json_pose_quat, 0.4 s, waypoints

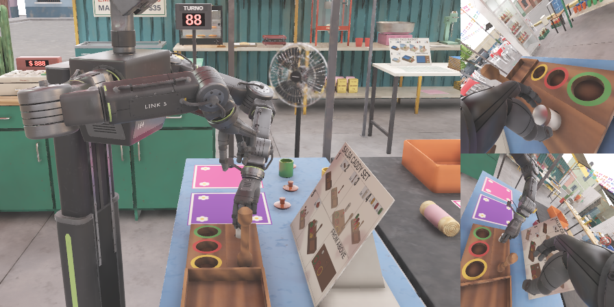R 451 -252 321, 0 0 -100, 34 94 0, 44, tips 13 11 104, 20 67 105, 5 68 105, -8 34 56, -17 33 50. L 406 -38 78, -1 1 -100, 0 100 1, 45, tips 13 -10 105, 20 -68 105, 5 -68 105, -8 -33 53, -18 -33 48. Base. Camera 768 -1231 670, -30 90 -31, 95 31 0
{"right": {"position": [0.451, -0.252, 0.321], "rotation": [0.000, -0.173, -0.985, 0.000], "gripper": 0.044, "thumb": [0.013, 0.011, 0.104], "index": [0.020, 0.067, 0.105], "middle": [0.005, 0.068, 0.105], "ring": [-0.008, 0.034, 0.056], "little": [-0.017, 0.033, 0.050]}, "left": {"position": [0.406, -0.038, 0.078], "rotation": [0.003, -0.002, -1.000, -0.006], "gripper": 0.045, "thumb": [0.013, -0.010, 0.105], "index": [0.020, -0.068, 0.105], "middle": [0.005, -0.068, 0.105], "ring": [-0.008, -0.033, 0.053], "little": [-0.018, -0.033, 0.048]}, "base": [0.000, 0.000, 0.000]}

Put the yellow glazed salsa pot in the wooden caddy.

{"right": {"rotation": [0.000, -0.173, -0.985, 0.001], "thumb": [0.012, 0.010, 0.104], "ring": [-0.008, 0.034, 0.055]}, "left": {"position": [0.417, 0.000, 0.138], "rotation": [0.004, 0.046, -0.999, -0.007], "gripper": 0.066, "thumb": [0.013, 0.002, 0.105], "index": [0.020, -0.080, 0.105], "middle": [0.005, -0.080, 0.105], "ring": [-0.008, -0.034, 0.055], "little": [-0.017, -0.033, 0.049]}}
